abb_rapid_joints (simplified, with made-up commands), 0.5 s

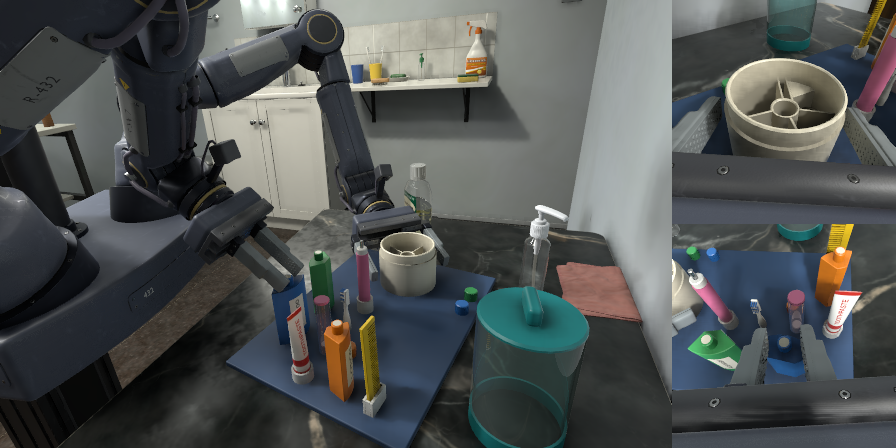R joints -12 65 39 138 64 -95 155, 362 -49 107, 74 -17 -65, -23 -97 0, 28. L joints 29 64 9 101 83 49 8, 513 92 42, 42 -87 -26, -90 -44 0, 110. Torso joints 417. Base. Camera 526 -466 365, -20 89 -41, 98 18 -8
T_ROB_R: MoveAbsJ [-12.4,65.2,38.7,137.5,64.3,-94.7,154.5], v10, fine, tool0;
T_ROB_R: g_MoveTo 28.4;
T_ROB_L: MoveAbsJ [29.2,64.2,9.0,101.0,82.6,49.4,8.4], v10, fine, tool0;
T_ROB_L: g_MoveTo 110.0;
Set_torso [417.0];
Set_base [0.0,0.0,0.0];

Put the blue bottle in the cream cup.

T_ROB_R: MoveAbsJ [-12.5,65.3,38.7,137.5,64.3,-94.7,154.6], v10, fine, tool0;
T_ROB_R: g_MoveTo 6.4;
T_ROB_L: MoveAbsJ [29.2,64.2,9.0,101.1,82.6,49.4,8.4], v10, fine, tool0;
T_ROB_L: g_MoveTo 81.0;
Set_base [-0.2,-0.2,0.0];
